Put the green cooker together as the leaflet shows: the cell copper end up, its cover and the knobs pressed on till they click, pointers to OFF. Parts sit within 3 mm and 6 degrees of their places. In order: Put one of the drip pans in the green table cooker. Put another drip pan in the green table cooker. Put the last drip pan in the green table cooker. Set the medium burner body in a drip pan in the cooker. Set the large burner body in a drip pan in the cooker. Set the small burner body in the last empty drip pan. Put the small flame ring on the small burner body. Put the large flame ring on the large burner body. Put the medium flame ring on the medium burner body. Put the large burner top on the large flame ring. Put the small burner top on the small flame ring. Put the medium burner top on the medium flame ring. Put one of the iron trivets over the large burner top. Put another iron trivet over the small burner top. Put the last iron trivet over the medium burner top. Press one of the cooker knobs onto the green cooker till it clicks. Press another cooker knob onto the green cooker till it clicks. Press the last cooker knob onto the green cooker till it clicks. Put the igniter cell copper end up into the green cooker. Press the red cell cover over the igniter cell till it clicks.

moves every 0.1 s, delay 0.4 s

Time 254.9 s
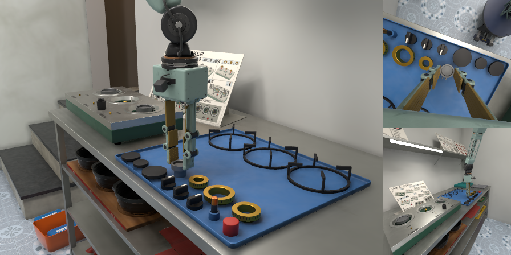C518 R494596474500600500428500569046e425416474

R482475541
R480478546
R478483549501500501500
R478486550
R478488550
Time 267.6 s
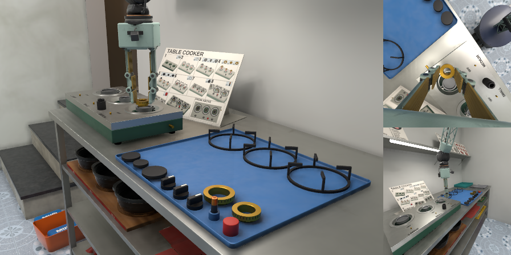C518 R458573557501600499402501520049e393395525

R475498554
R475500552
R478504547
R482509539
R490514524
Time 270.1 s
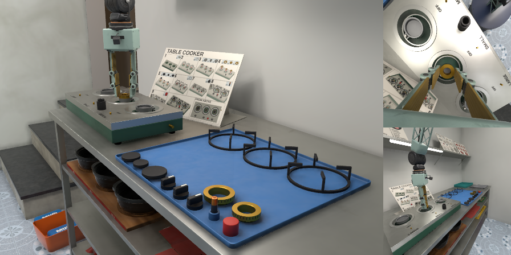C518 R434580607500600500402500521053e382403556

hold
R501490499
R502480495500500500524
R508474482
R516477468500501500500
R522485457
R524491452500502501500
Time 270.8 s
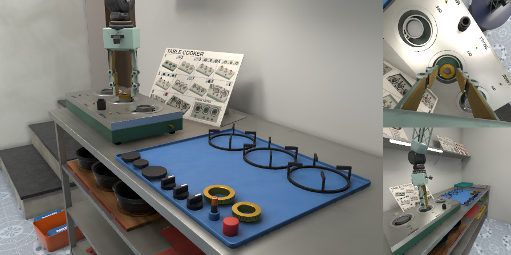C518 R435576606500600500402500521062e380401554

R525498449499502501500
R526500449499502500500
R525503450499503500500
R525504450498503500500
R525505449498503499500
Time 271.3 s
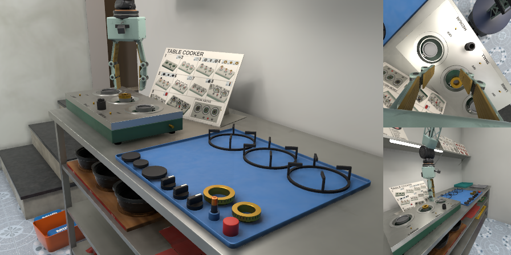C518 R444569587499600501403499523086e383395541

R524506450498503499500
R524507450498503499500
R525507450498503499500
R525506450499503499500
R525506450499503499500
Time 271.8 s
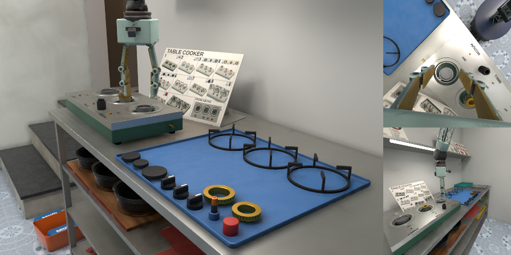C518 R459571558499600502404499528086e393395523

R525507450498503499500
R525507450498503499500
R525507450498504499500
R525507450499504499500
R525506450499503499500
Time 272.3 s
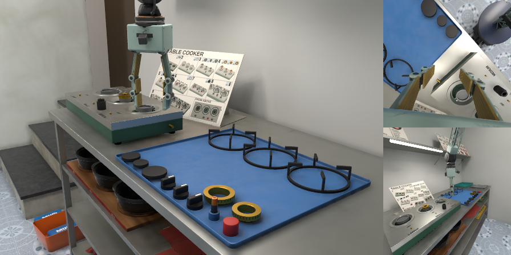C518 R472574532499600502406499533086e403397508

R525507450498503499500
R525507451498503499500
R525507450498503499500
R525506449499503499500
R524507450499503499500
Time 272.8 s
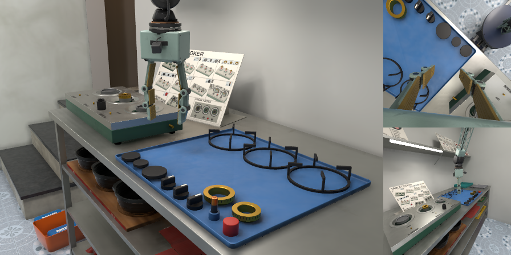C518 R484578508499600502407498538086e410401496

R525507450498503499500
R525508450498503499500
R525509451
R525510450499502498500
R525511451499502498500
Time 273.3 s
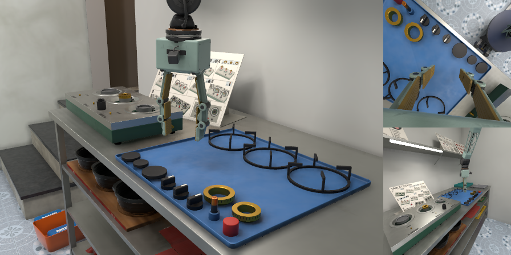C518 R497581482499600502410498543086e418408480

R524512451498502499500
R523515455498502499500
R520517461
R514517473
R507515484
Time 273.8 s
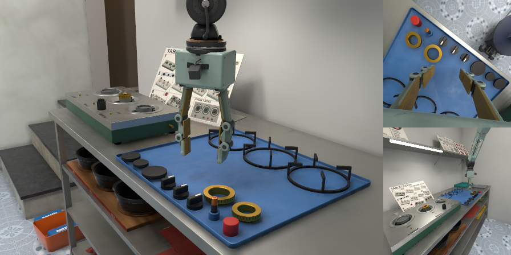C518 R510586456499600502411498546086e426418464

R503509494
hold
hold
hold
R500508501
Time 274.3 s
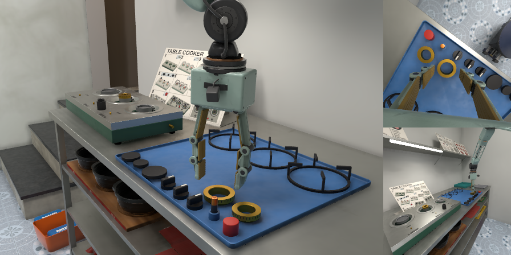C518 R518594440499600501412498548086e433429453

R500516501
R500520501
R500516501
R500509501
R500504500
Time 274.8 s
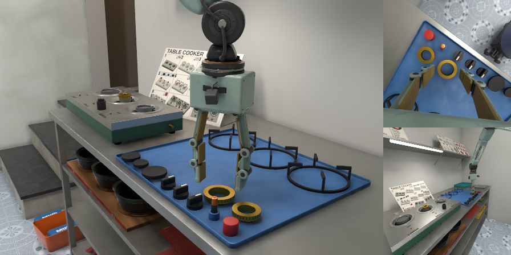C518 R518596441500600500412500548086e433429454

hold
R500499500500500499477
hold
hold
hold
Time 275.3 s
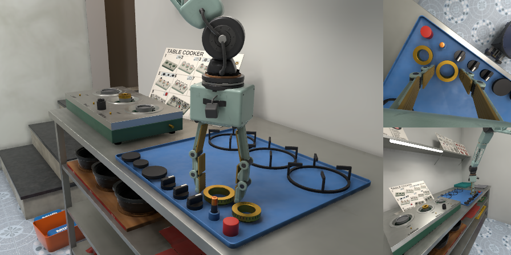C518 R518601441499600500412500548086e436433454

hold
hold
hold
hold
R500490500
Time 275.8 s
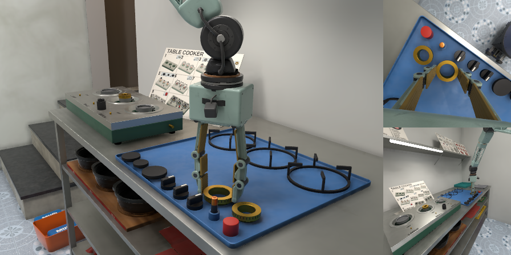C518 R518601441500600500412500548073e435433454

R499479501
R495468509
R490465519500500501500
R483469532
R478475542
R475483548
R474486550
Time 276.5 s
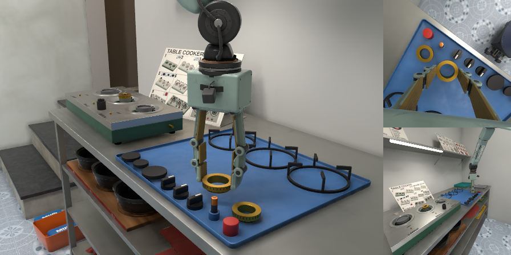C518 R516591445501600500412501548073e430424456

R474489550
R474491550
R473493550
R474494550
R473495551501501502500
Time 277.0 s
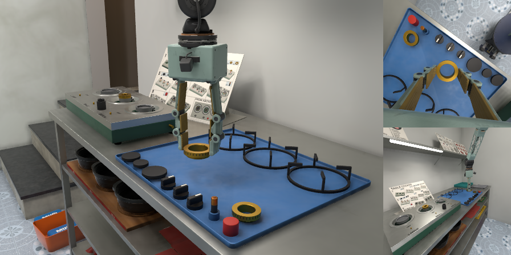C518 R504582466501600499412501548073e423413468

R474495551
R474495551
R474495551
R473495551
R474496551
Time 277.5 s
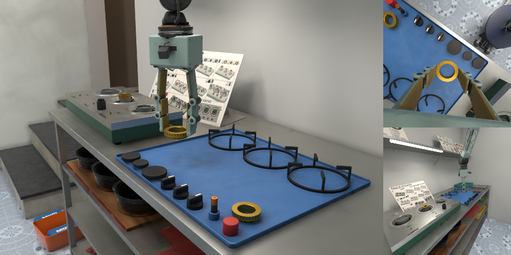C518 R489578495501600499413501549073e413403488

R474496551502500501500
R473495551
R473495551
R474496551
R474496551
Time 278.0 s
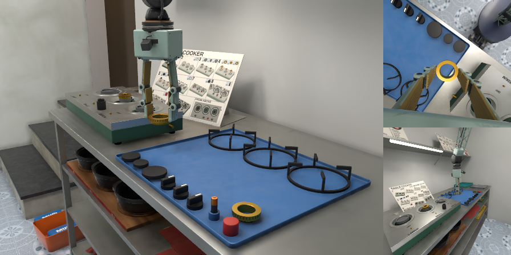C518 R475576521500600499413501549073e405398504

R474495551
R474495551
R474495551501501501500
R474495551
R474495551
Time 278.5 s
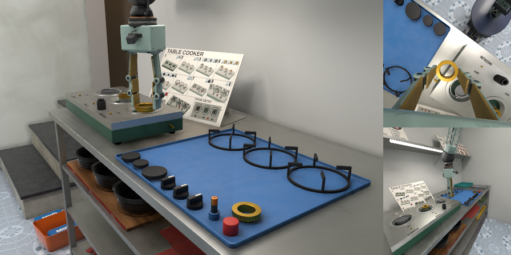C518 R461574548500600499413501549073e396395519

R474496551
R474496551
R474496551
R474496551
R474496551
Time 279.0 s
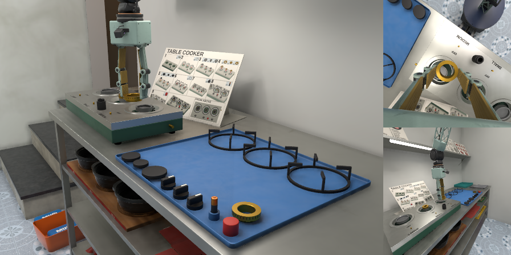C518 R448572571500600499413501550073e388394532

R474496551
R474496551502500501500
R474496551
R474498551
R474499552
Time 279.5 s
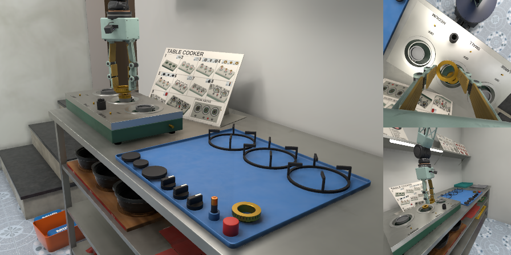C518 R434570598500600499413501550073e379395546

R474501551
R474503549
R477507544
R482512536
R489514522
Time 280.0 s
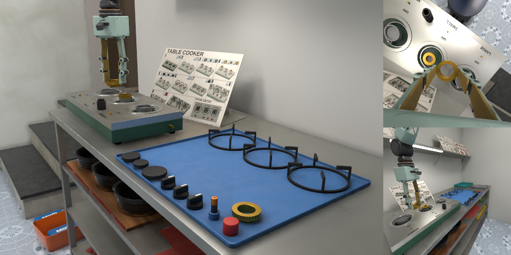C518 R419569627500600499413500550073e368400564

R496514509
R500509501
hold
hold
R500499500
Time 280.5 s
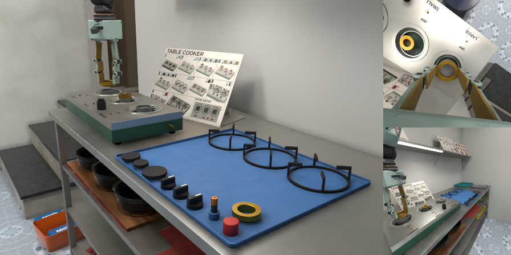C518 R411575643500600499413500550073e364406574

hold
R500504501
R501509500
R501511500
R500509500
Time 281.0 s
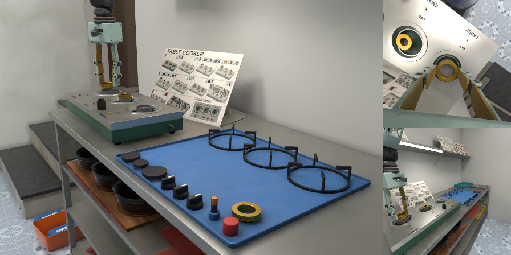C518 R411576642499600500413499550073e365407574

R500505500
hold
hold
R500501500500500500513
hold
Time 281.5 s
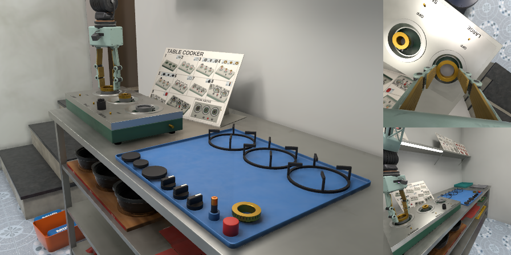C518 R411580643499600500413499550073e366409576

hold
hold
hold
hold
hold
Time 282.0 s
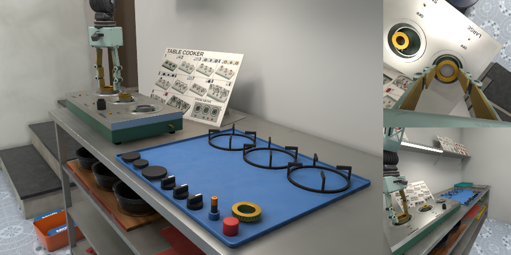C518 R411580643499600500413499550086e366409576

hold
R500489499
R502479495500501500488
R510474481
R518478467
R524484456500501500500
R526491452499502500500
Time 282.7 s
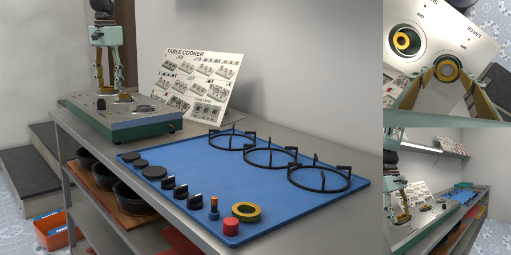C518 R411576642500600500414499550086e365406574

R527498450499503500500
R528500449
R527501449498502500500
R527503450498503500500
R527505450498504500500
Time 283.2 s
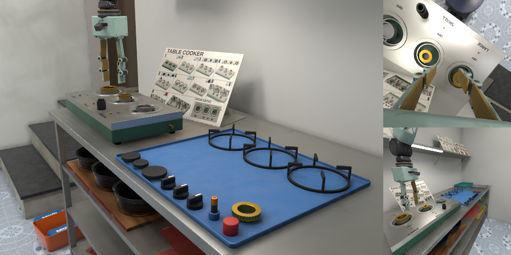C518 R422569623500600501415499552074e369399561

R527505449
R527506450499503499500
R527506450498504499500
R527506449498504499500
R527506451498503500500
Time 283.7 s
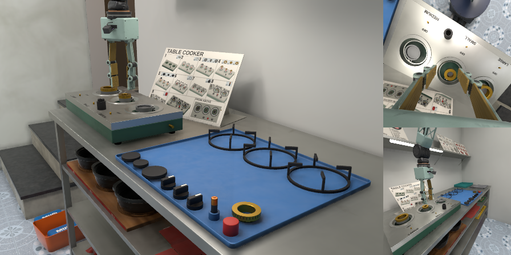C518 R437571594499600502417498556074e380395544

R527506450498503499500
R527506450499504499500
R526506450499504499500
R527506449498504499500
R527506450498504499500
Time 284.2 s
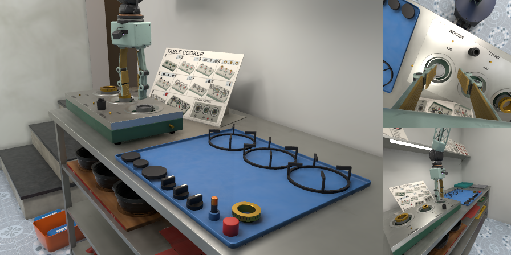C518 R452574568499600501421498561074e391395530

R528506450498504499500
R527506450498504499500
R527506450498503499500
R527506450499503499500
R527506450499504499500
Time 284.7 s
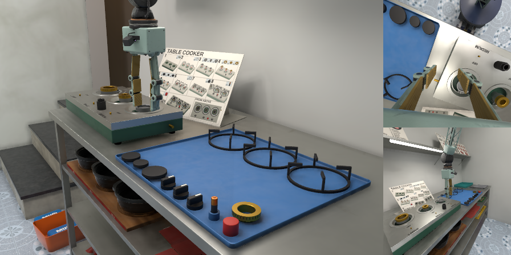C518 R465576544499600502425498566074e399397518

R527506450498504499500
R527506450498504499500
R527506450498504499500
R527506450499504498500
R527507450499503499500
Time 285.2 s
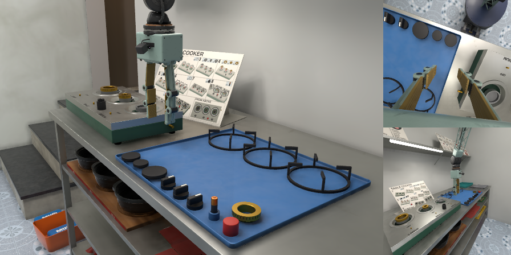C518 R480580515499600502430498572074e410402499

R528506450498503499500
R528506450498503499500
R527506450498504498500
R527507449499504498500
R527506450499503499500
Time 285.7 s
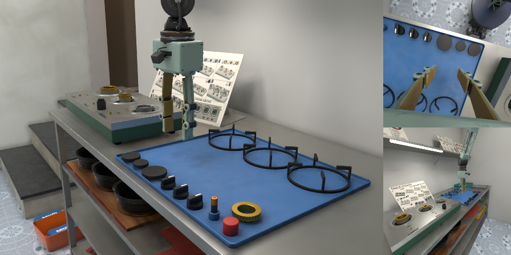C518 R493583491499600502434498575074e417407486

R527506450499503499500
R527507450
R527507450498502498500
R528507450498503498500
R528507450
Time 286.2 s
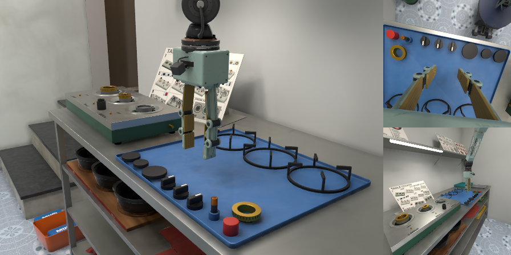C518 R508585465499600502439498579074e425416470

R527509451499502498500
R525510454
R522510458498501499500
R518509469498501498500
R512508480
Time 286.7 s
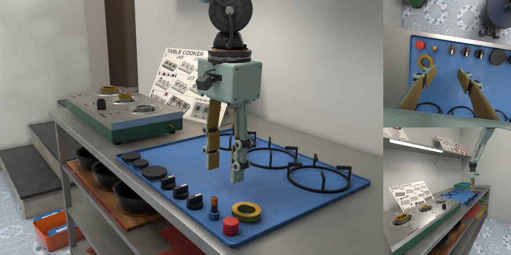C518 R523589436499600502443498582074e434431451

R505505491
hold
hold
hold
R501508501
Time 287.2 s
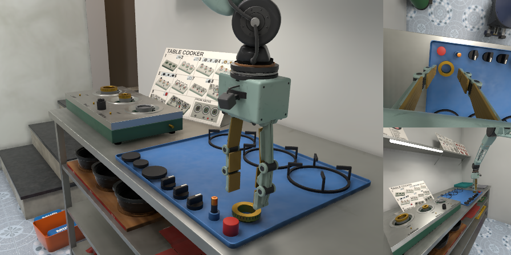C518 R531593422499600501444499583074e438440443

R500516501
R500520500
R500517500500500500500
R500509500
hold
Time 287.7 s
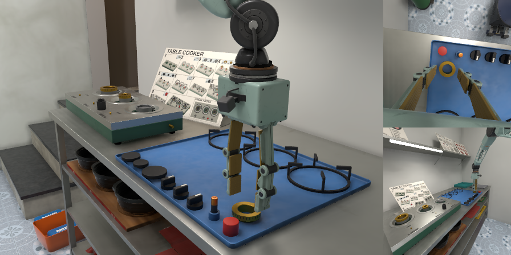C518 R531597422500600500444500583074e438442443

R500499500
R500500500500500500477
hold
hold
hold
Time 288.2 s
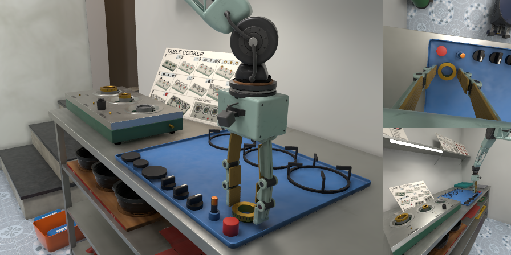C518 R531601422500600500444500583074e440444442

hold
hold
hold
hold
R499490504
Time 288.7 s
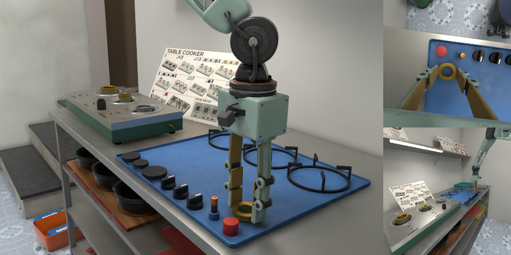C518 R531601422500600500444500583061e440445442

R496481509
R489476523
R482479537
R477482547
R476483550
R476487551
R475489551
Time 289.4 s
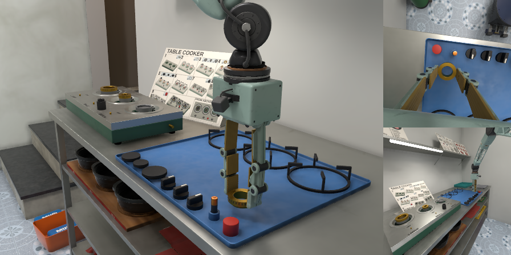C518 R527594431501600500444501583061e435435448

R475490551
R476491551
R476491552
R475492551
R475492551
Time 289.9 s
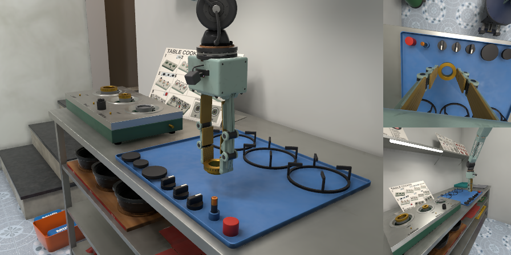C518 R514587457502600499444502583061e428420464

R476492551501501501500
R476492551
R475493552
R475492552
R475492552
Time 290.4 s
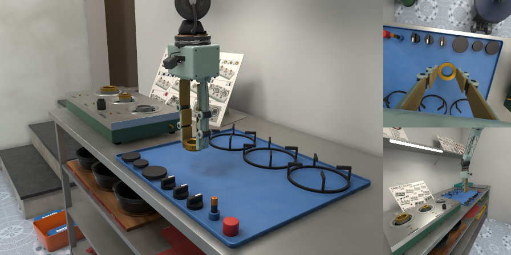C518 R502583481502600499444502583061e422412477

R476492551502500502500
R476493551
R476493552
R475492552
R475492552
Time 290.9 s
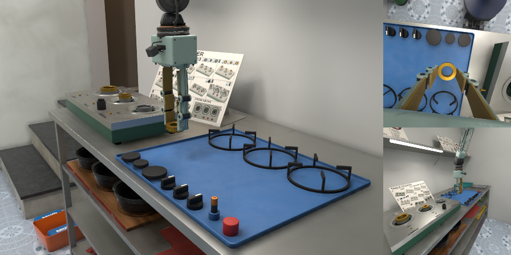C518 R487579511501600499445502583061e412403497

R476493551
R476494552501501501500
R476493552
R476494552
R476495551
